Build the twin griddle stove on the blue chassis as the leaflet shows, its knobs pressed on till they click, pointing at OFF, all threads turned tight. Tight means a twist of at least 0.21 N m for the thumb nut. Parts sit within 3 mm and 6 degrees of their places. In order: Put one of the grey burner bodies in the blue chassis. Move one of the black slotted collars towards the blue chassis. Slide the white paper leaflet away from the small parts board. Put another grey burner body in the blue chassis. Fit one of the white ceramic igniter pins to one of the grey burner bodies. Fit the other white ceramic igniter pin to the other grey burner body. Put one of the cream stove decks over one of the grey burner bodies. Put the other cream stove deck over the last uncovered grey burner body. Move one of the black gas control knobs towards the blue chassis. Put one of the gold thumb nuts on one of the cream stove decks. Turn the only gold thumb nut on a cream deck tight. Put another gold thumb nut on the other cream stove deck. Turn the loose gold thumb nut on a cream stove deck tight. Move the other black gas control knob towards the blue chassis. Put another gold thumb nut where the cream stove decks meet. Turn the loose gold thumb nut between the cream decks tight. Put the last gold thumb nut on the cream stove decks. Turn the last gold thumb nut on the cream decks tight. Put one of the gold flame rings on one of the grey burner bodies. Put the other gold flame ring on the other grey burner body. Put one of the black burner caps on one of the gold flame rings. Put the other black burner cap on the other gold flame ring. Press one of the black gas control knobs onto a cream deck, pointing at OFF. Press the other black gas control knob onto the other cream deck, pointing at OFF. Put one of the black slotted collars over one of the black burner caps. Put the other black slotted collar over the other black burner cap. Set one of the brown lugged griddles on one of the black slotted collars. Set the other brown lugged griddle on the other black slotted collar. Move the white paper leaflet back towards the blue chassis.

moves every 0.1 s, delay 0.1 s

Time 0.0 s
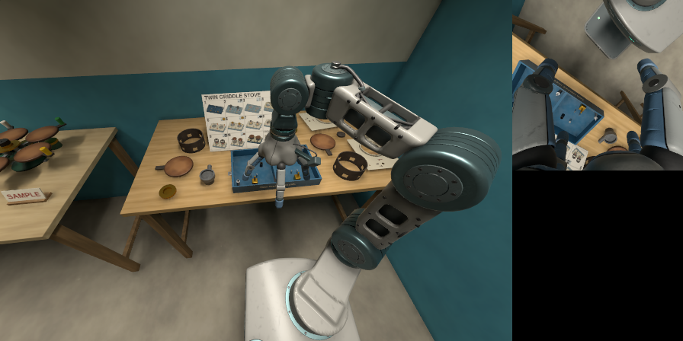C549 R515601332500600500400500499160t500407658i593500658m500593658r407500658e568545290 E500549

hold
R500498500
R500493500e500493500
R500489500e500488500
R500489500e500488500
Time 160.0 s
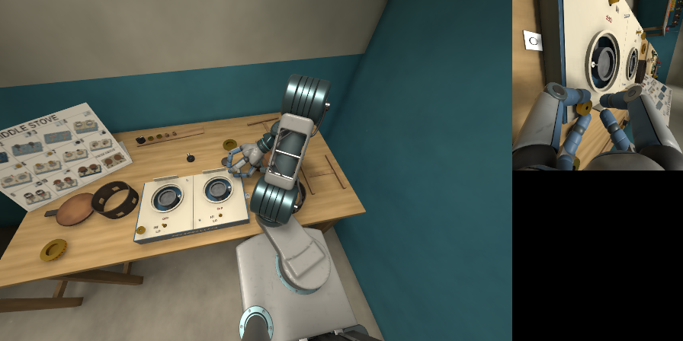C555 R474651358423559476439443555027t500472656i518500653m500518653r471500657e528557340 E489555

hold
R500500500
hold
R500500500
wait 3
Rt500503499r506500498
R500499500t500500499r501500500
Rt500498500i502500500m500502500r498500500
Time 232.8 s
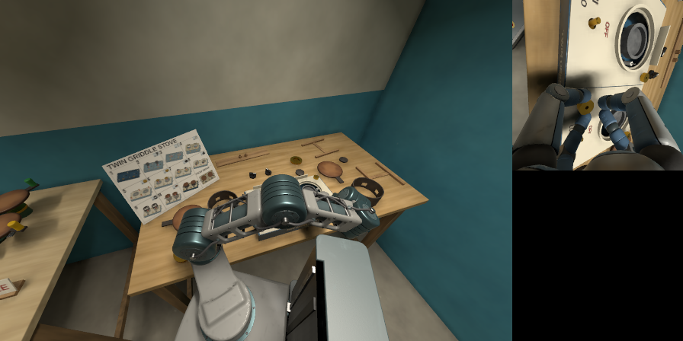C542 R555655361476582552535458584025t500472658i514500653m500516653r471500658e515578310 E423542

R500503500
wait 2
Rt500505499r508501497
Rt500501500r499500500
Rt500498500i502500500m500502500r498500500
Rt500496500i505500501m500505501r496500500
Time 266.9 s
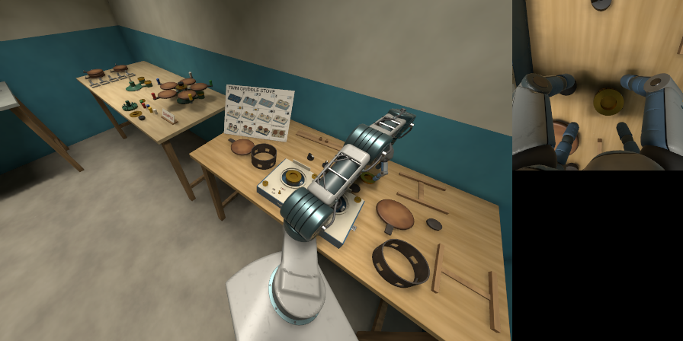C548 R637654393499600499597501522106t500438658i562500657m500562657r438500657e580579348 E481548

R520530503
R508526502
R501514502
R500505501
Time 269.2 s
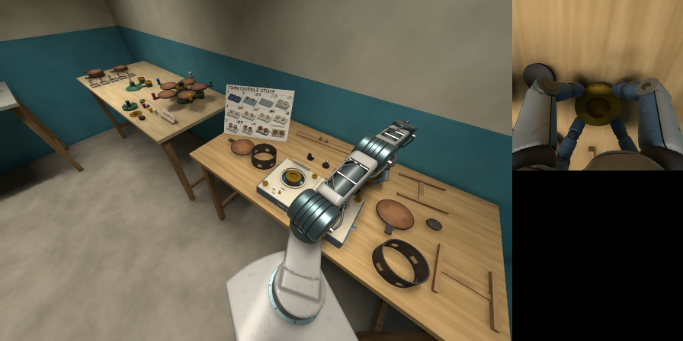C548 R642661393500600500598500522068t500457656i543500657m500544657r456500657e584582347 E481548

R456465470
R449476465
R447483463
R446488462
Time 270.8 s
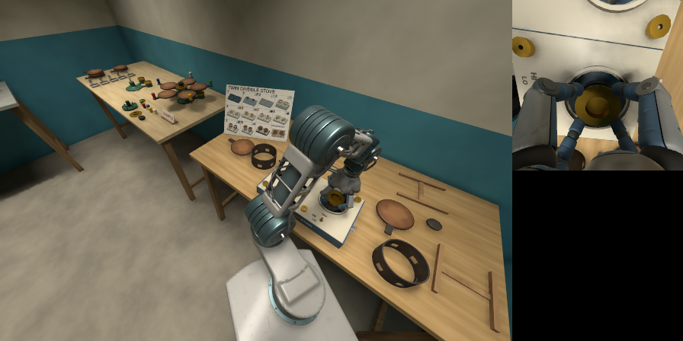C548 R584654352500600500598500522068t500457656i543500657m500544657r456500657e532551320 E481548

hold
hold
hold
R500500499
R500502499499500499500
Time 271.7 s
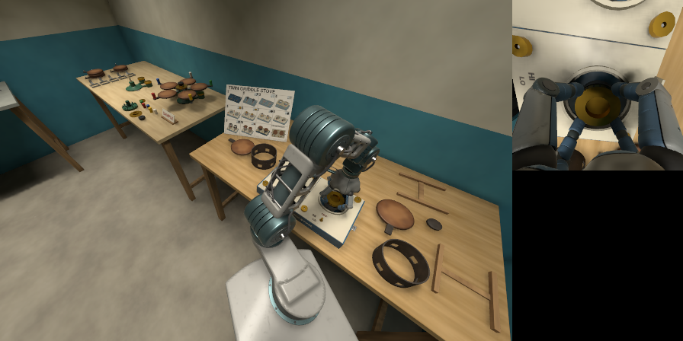C548 R584656352501600500598499522068t500457656i543500657m500544657r456500657e533551321 E481548

R500506500
R500504500
R500499500
R500499500
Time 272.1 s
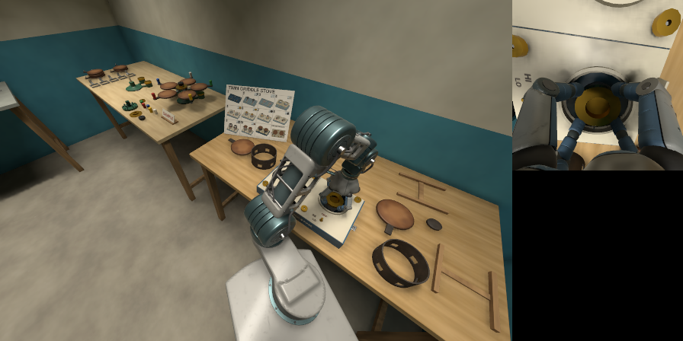C548 R584657352501600500598499522068t500457656i543500657m500544657r456500657e533551321 E481548

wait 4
R500499499t500510498i482500495m499481495r518500495
Rt500505499i492500498m500491498r508500498
R500498500t500499500i501500500m500501500r499500500
R500496500t500498500i503500500m500503500r497500500
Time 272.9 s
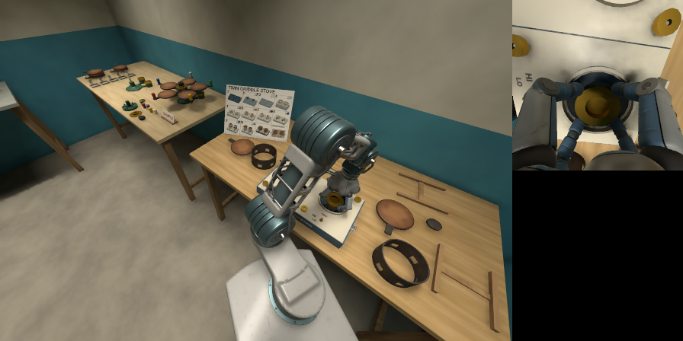C548 R584657352501600500598499522070t500456657i544500657m500545657r455500657e533551321 E481548

R502486500t500496500i504500500m500504500r496500500
R507477499t500494500i506500500m500505500r494500500
R523478495r496500500
R542486491
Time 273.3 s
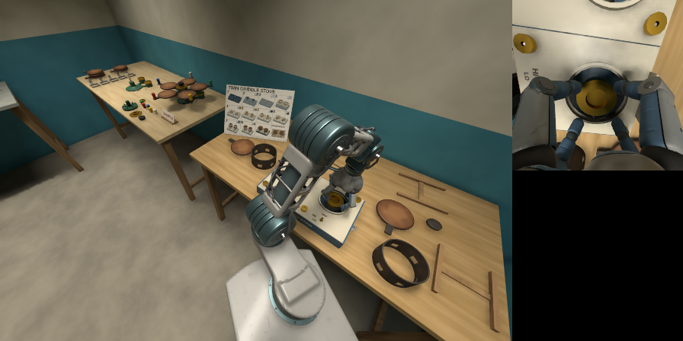C548 R589650352501600500598499522081t500450657i550500657m500550657r450500657e533550320 E481548

R556495488500500501500
R562501487t500499501r499500501
R564504486
R565506486
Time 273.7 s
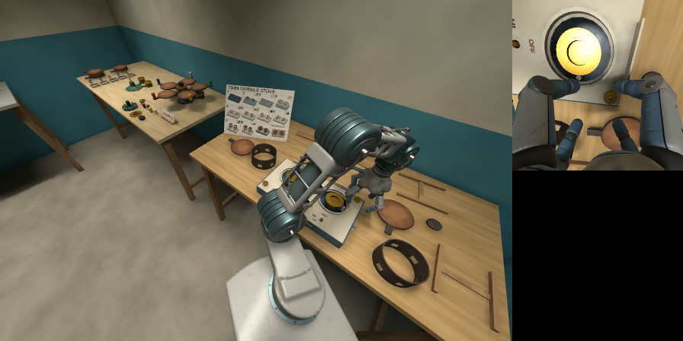C548 R613649346500600500598500522083t500449657i551500657m500551657r449500657e552554322 E481548

R565507486
R564508487
R564508487
R564508486501500500500
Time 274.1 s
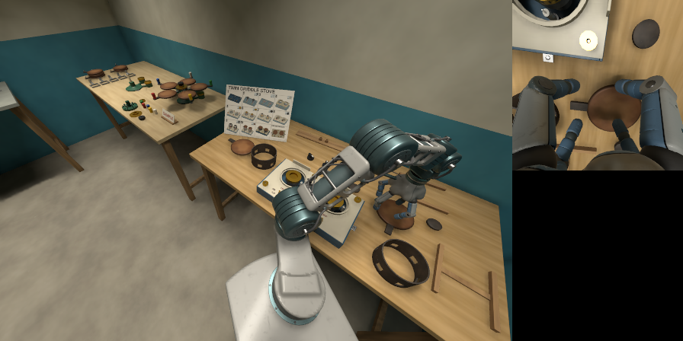C548 R640652341499600499598501522083t500449658i551500657m500551657r449500658e575563323 E481548

R564507486
R564508486
R564509487
R563511488
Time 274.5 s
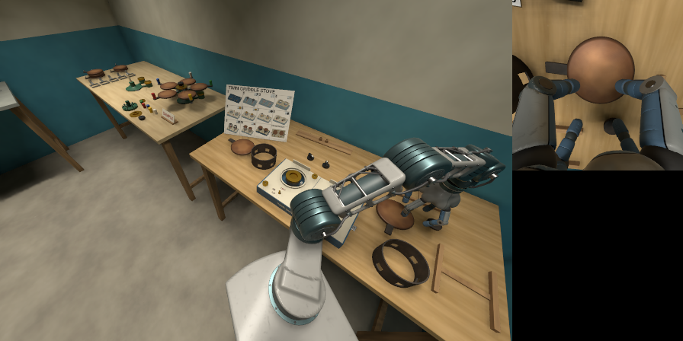C548 R667655335499600500598501522083t500449658i551500657m500551657r449500658e599575320 E481548

R556514489
R547516490
R531519494
R517519497
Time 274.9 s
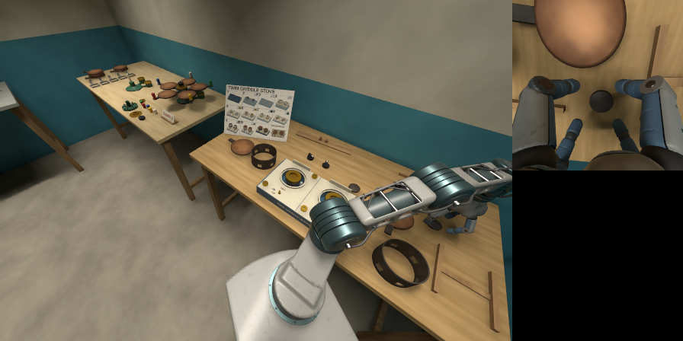C548 R686662331498600500598502522083t500449658i551500657m500551657r449500658e617589315 E481548

R506512501
R501504501
hold
R500500500
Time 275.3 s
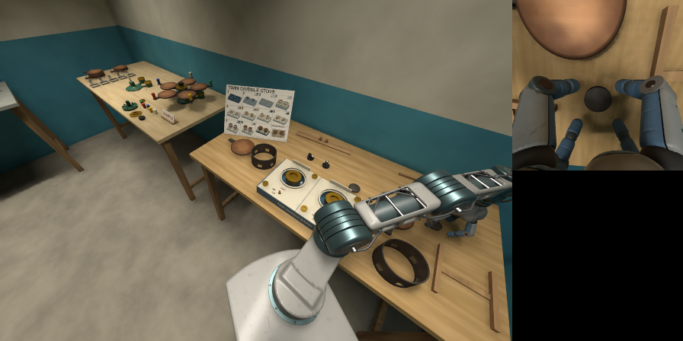C548 R688665331499600500598501522083t500449658i551500657m500551657r449500658e619592314 E481548

hold
R500504501t500512500i489500501m500488501r512500500
R500510501
R499513501t500513500i488500501m500488500r513500500
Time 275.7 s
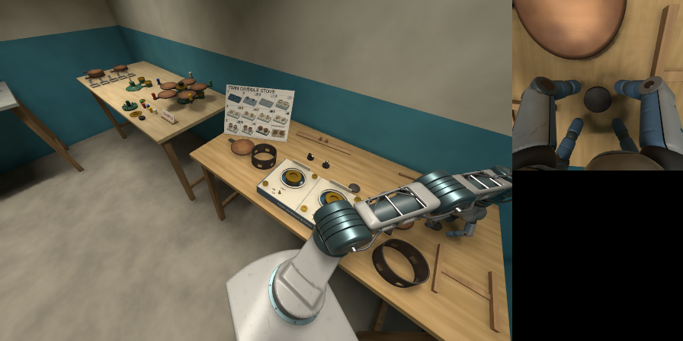C548 R688666331500600500598500522072t500455658i546500657m500546658r454500658e619592314 E481548

R499511500t500513500i488500500m500487500r513500500
R500506500t500511500i487500500m500488500r513500500
Rt500503498i494500498m500494498r506500498
Rt500505497i492500496m500490496r508500496
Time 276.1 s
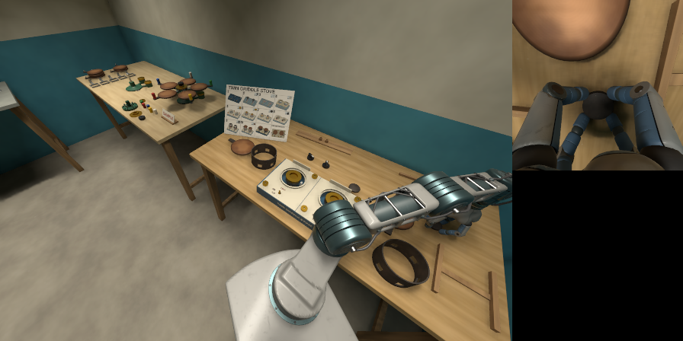C548 R688670331499600500598500522048t500467658i534500658m500534659r467500659e619593314 E481548

Rt500509496i486500494m500485493r514500494
Rm500485494
Rt500509497
Rr513500495
R499498500e497501501
R496489501e494495502
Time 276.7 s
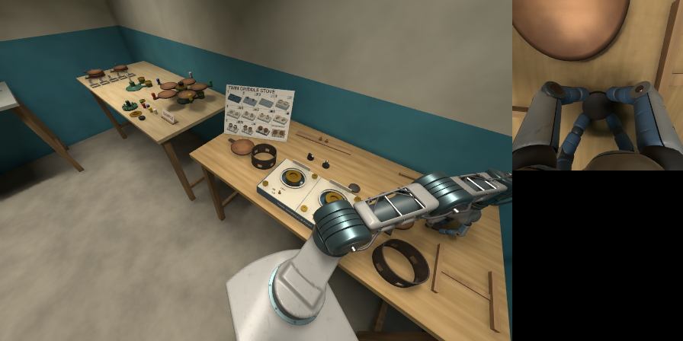C548 R688670331499600500598500522046t500468657i533500657m500533657r467500657e619593314 E481548

R490478503e488486504
R474472506
R457473509
R444477512
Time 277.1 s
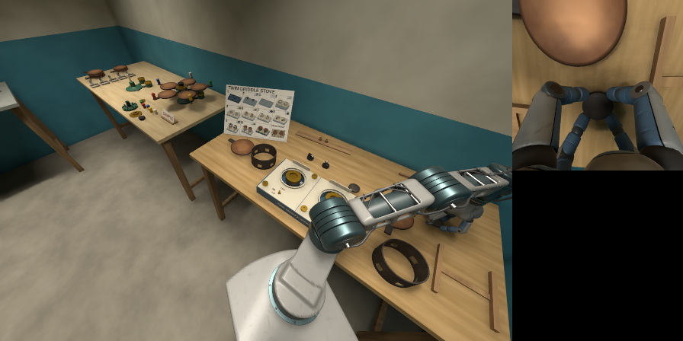C548 R681662333500600501598500522046t500468657i533500657m500533657r467500657e608583318 E481548

R439482513
R437487513
R436489513
R436490513
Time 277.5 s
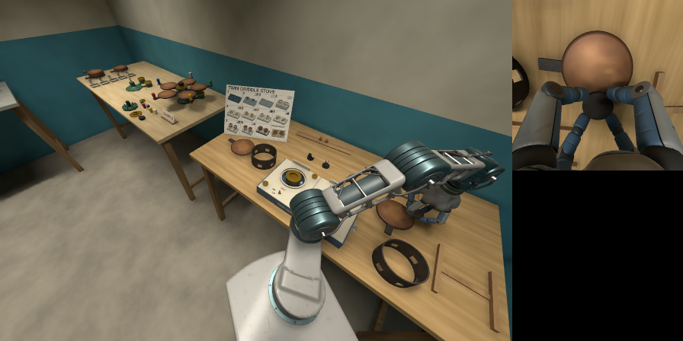C548 R656655338500600501598500522046t500468657i533500657m500533657r468500657e585569322 E481548

R436489513
R437489513
R437490513
R437490513
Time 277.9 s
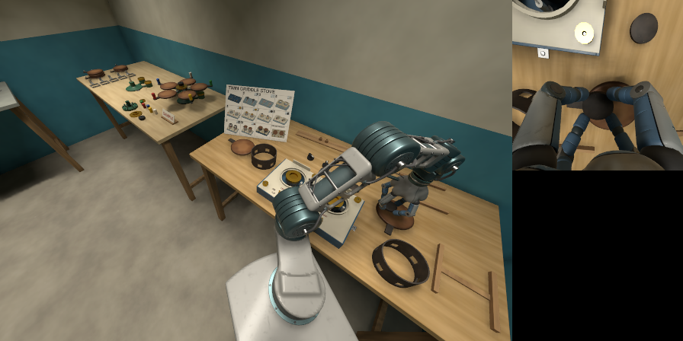C548 R633651343500600501598500522046t500468657i533500657m500533657r468500657e568560323 E481548

R436490513
R437491514
R438494513
R444498512
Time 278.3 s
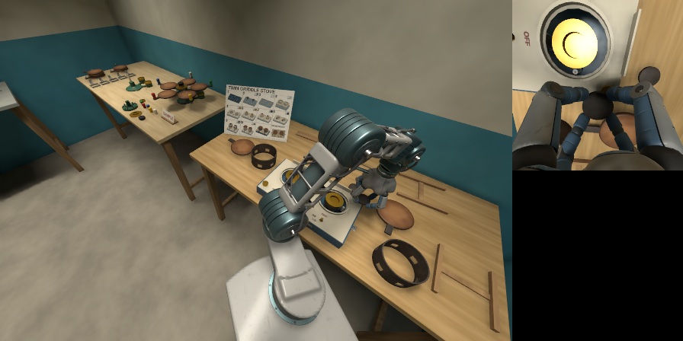C548 R606648348500600501598500522046t500468657i533500657m500533657r468500657e546553321 E481548

R452503510
R468510507
R483514504
R494511501
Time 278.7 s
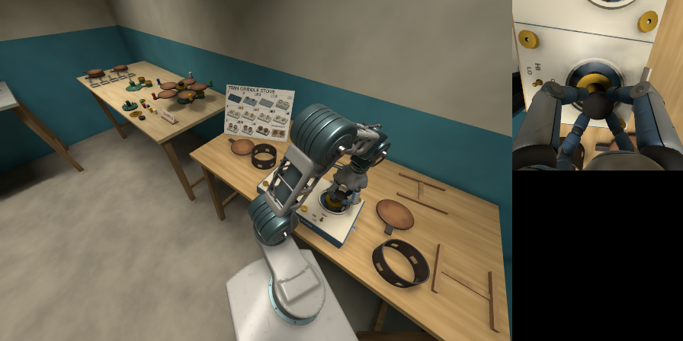C548 R587649352500600500598500522046t500468657i533500657m500533657r468500657e532550319 E481548

R498504500
hold
hold
hold
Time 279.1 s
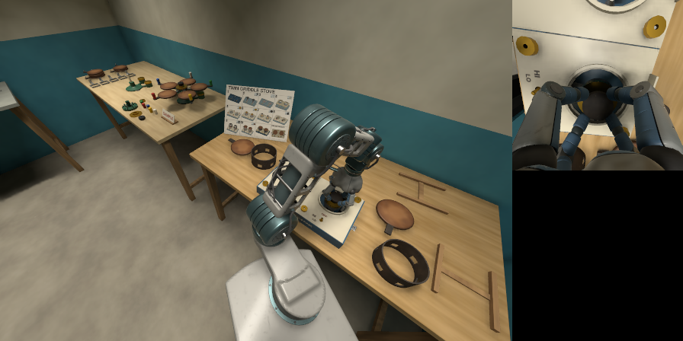C548 R585652352499600500598500522046t500468657i533500657m500533657r468500657e532550320 E481548

hold
R500501500500499499500
R499502500
R499504500
R500505500t500508497i487499495m500485494r513499495
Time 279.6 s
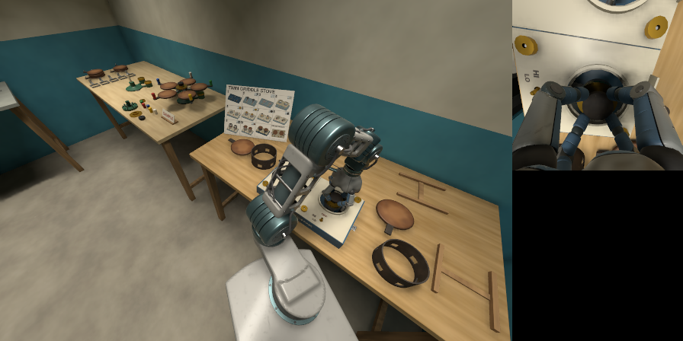C548 R584653352500600500597500523046t500468657i533500657m500533657r468500657e532550320 E481548

R500506500i487499495r513499495
R500504500i487499495r513499495
R500499500i487499495r513499495
Ri487499495r513499495
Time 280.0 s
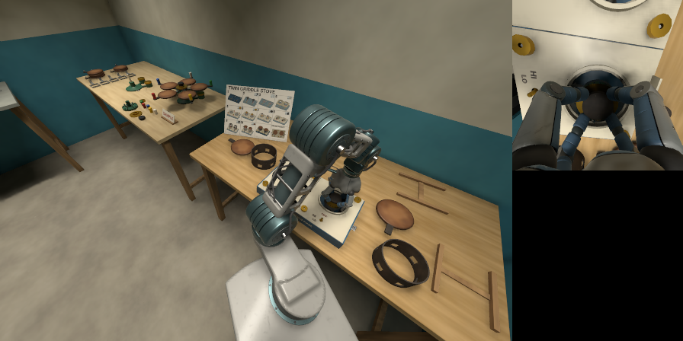C548 R585654352501600500597499523046t500468657i533500657m500533657r468500657e532550320 E481548

R500499500i487499495r513499495
Ri487498495r513498495
Ri487498495r513498495
Ri487498495r513498495
Rt500507498i488499496m500487495r512499496
R500499500t500503499i495499498m500494498r505499498
R500498500t500499500i501500500m500501500r499500500
Rt500497500i503500500m500502500r497500500
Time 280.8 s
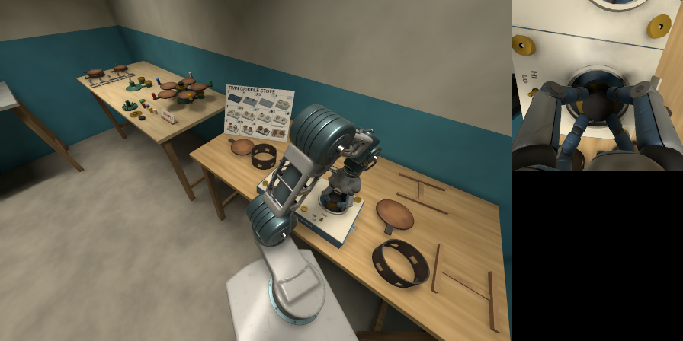C548 R584654352500600500597500523048t500467657i534500657m500534657r467500657e532550320 E481548

R500498500t500496500i504500500m500504500r496500500
R502490501t500487500i513500500m500513500r487500500
R505479503t500484500i515500500m500516500r484500500
R518477512500501500500
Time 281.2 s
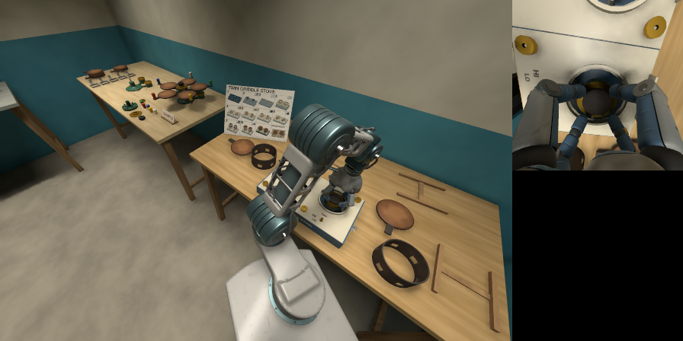C548 R585649353501600500597499523071t500455657i545500657m500545657r456500657e531549319 E481548

R535482524500503501500t500494500i507500500r493500500
R549490534500504501500
R555496538500505500500
R554506537500506500500
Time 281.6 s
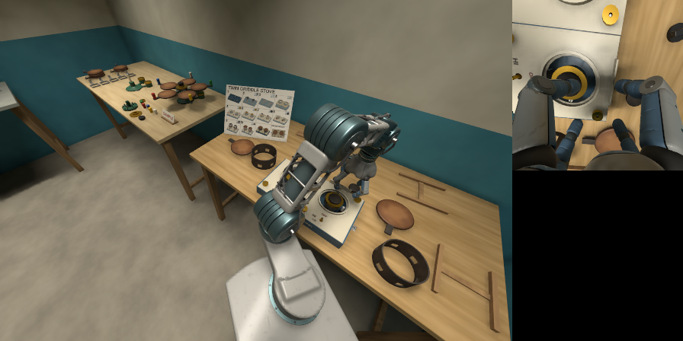C548 R600644363500600500598500519083t500449657i551500657m500551657r449500657e541552325 E481548

R551518535501506500500
R541532528501505500500
R527543518501504500500
R513542510
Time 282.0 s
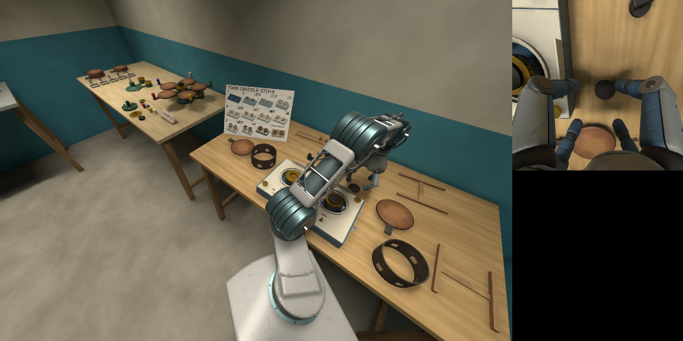C548 R619653376499600499599501511084t500449657i551500657m500551657r449500657e562563337 E481548

R505534504501501499500
R501521501
hold
hold
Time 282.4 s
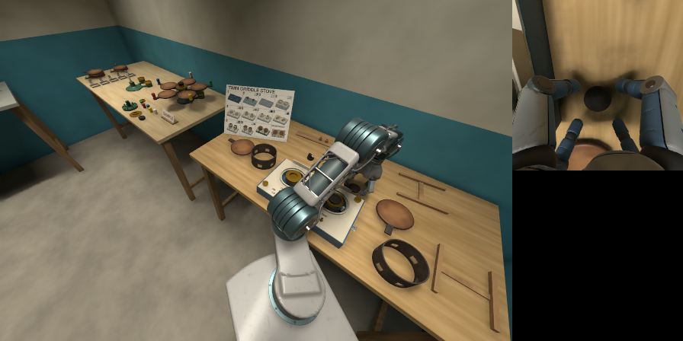C548 R621665378499600500600501509084t500449657i551500657m500551657r449500657e568570340 E481548

hold
R499508500t500508500i492500500m500492500r508500500
R499514500500500499500t500512500i488500500m500488500r512500500
R500514500t500511500i488500500m500488500r512500500
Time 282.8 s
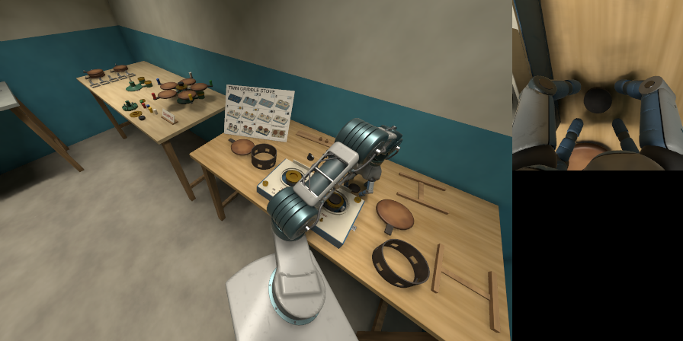C548 R621667378499600500600501509076t500453657i548500657m500548657r452500657e568570341 E481548

R500509500t500511500i488500500m500488500r512500500
Rt500511500i489500500m500488500r512500500
Rt500508500m500492500r507500500
Rt500501500i496500499m500496499r504500499
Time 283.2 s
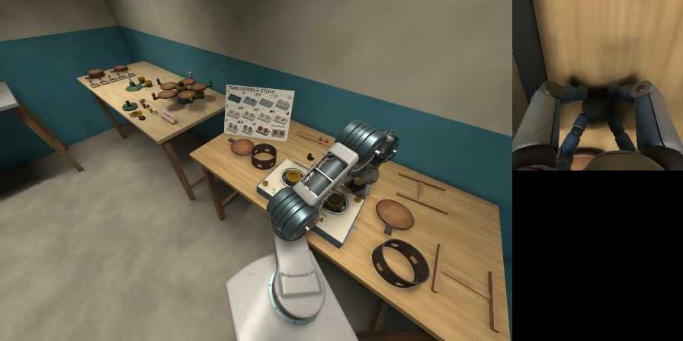C548 R621670378500600500600500509048t500467658i534500658m500534658r466500658e569572341 E481548

Rt500504498i491500496m500491496r509500496
Rt500508496i486500494m500486494r514500494
hold
hold
R499487500
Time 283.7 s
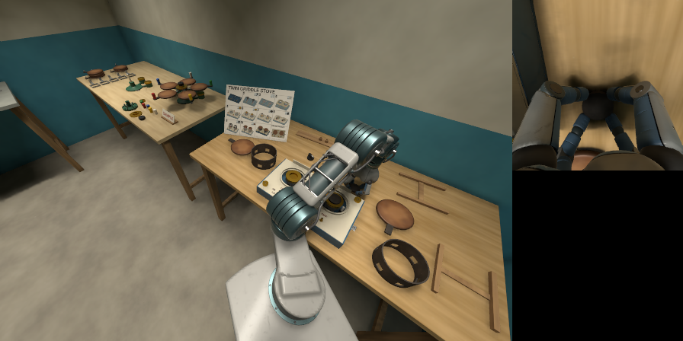C548 R621670378500600500600500509047t500467656i533500657m500533657r468500657e569572341 E481548

R496472500
R484457501
R471452503
R455457505
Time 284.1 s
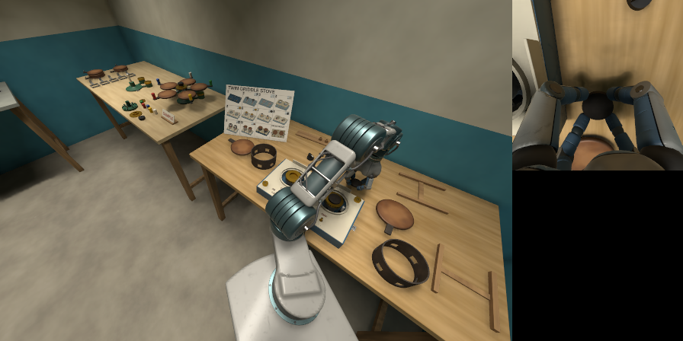C548 R615655379500600501600499509047t500467656i533500657m500533657r468500657e561564338 E481548

R443468505
R435479506e448483489
R432487506
R430492506
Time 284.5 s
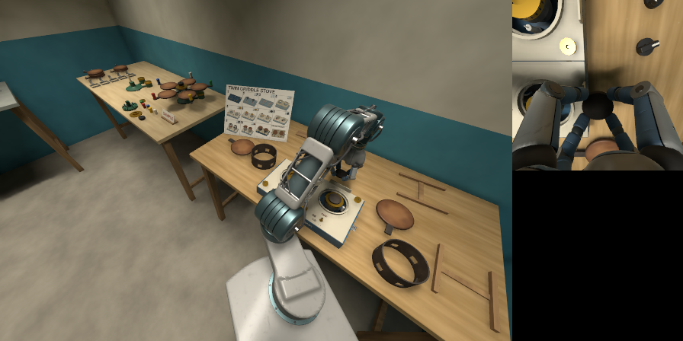C548 R593646381501600501600499509047t500467656i533500657m500533657r468500657e546557335 E481548

R431494506
R432497507
R433499507
R439505506
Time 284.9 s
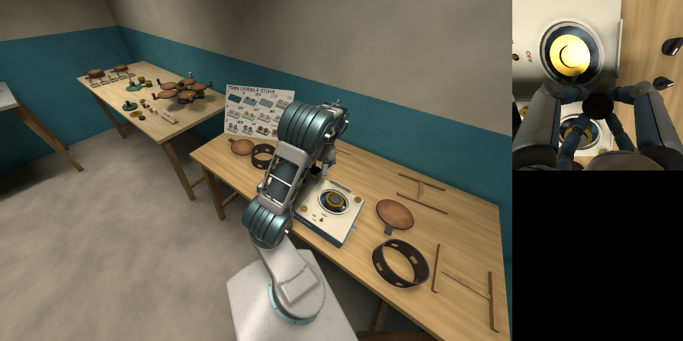C548 R561644384501600500600499509047t500467656i533500657m500533657r468500657e523552328 E481548

R448511505
R466518503
R483521502
R495514501
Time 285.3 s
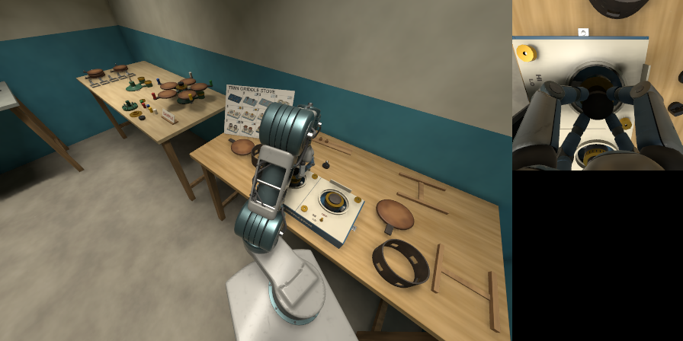C548 R546650385501600500600499509047t500467656i533500657m500533657r468500657e516552327 E481548

hold
hold
R500499499
hold
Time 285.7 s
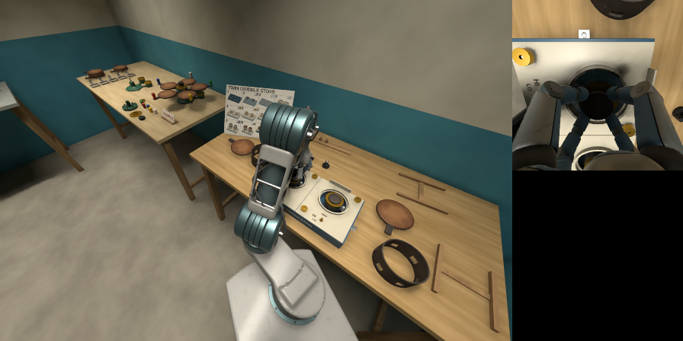C548 R545652385500600500600500509047t500467656i533500657m500533657r468500657e516552328 E481548

R500500500
R501501500
R501502500500500499500
R501504500
R500505500
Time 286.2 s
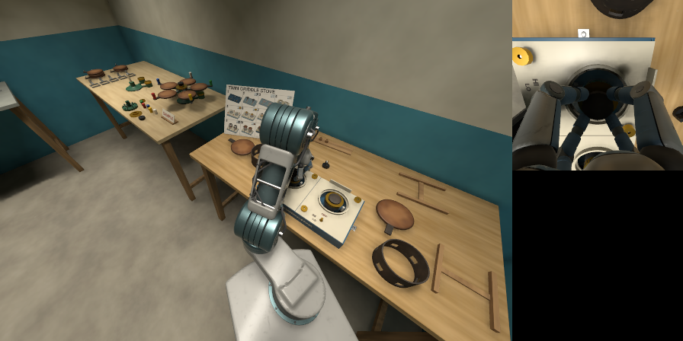C548 R545653385501600500600499509047t500467656i533500657m500533657r468500657e516553329 E481548

R500505500
R500504500
R500499500
hold
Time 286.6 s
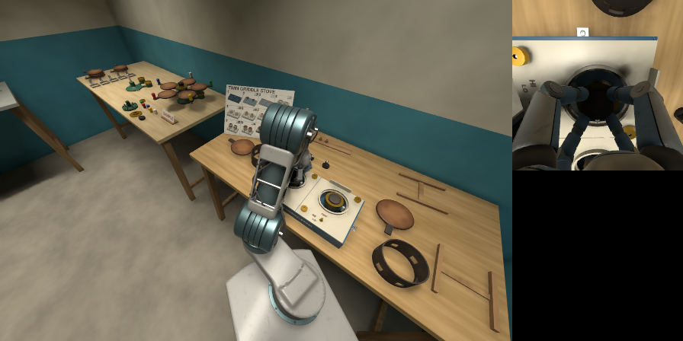C548 R545654385501600500600499509047t500467656i533500657m500533657r468500657e516553329 E481548

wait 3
Rt500507498i487499495r512499496
Rt500506498i489499496m500489496r510499496
R500499500t500502499i495500498m500495498r504500498
R500498500t500499500i501500500m500501500r499500500
